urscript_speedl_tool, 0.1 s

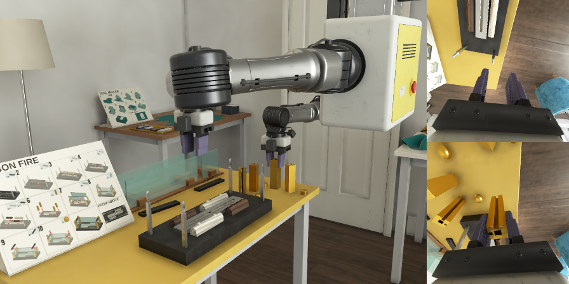R 217 418 1413, 0 100 0, 83 0 -56, 30. L -56 260 1028, 0 100 1, 79 0 -61, 36. Base. Camera 1369, -1 23 97, 100 3 0

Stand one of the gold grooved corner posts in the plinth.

speedl(in_tool([-0.055, -0.004, -0.259, 0.01, 0.00, -0.77]), a=5) # right
rq_move(255) # right
speedl(in_tool([-0.001, 0.003, 0.000, 0.00, 0.00, 0.00]), a=5) # left
rq_move(159) # left
set_base([0.000, 0.000, 0.00])
